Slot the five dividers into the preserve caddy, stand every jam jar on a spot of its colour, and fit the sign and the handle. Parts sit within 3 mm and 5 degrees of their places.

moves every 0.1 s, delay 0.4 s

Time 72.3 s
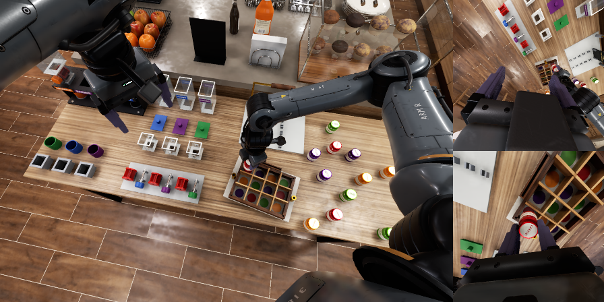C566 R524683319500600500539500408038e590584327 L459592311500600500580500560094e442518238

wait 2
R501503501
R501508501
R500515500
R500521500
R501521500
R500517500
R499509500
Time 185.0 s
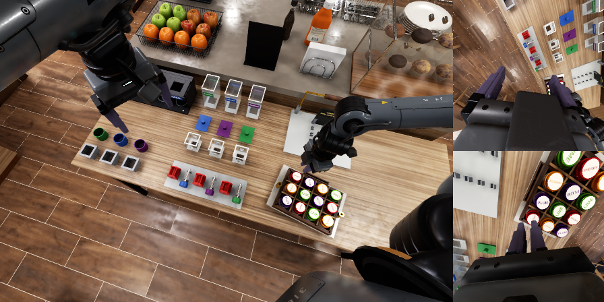C566 R573674314499600500514500401014e635568300 L458592312500600500580500560094e441517239

R526486541500508500500
R525487542501508500500
R525487542501509499500
R526486541500509499500
R525486541500508500500
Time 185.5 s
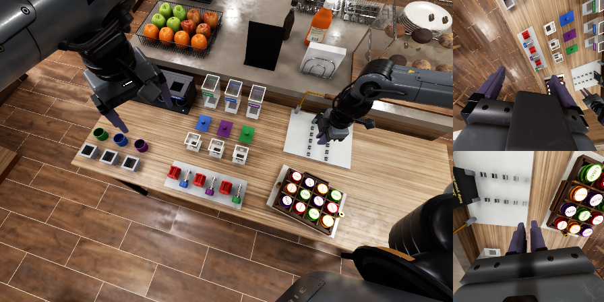C566 R588667337500600500498500400014e638565295 L458591312500600500580500560094e441517239

R525488541500508500500
R524492540500508500500
R522497536501507499500
R516508524501505499500
R508519513500504500500
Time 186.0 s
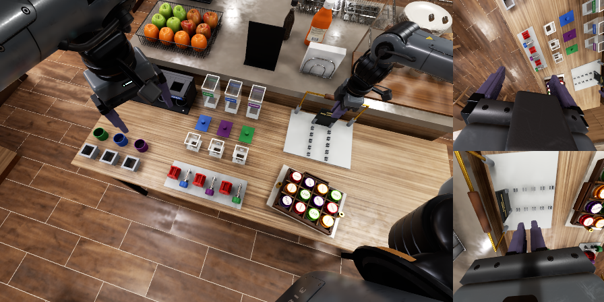C566 R602659361499600500481500402014e635565299 L458592312500600500580500560094e441517239

R503530505
R501536501
R500530499
R500519500e496501505
R500508501
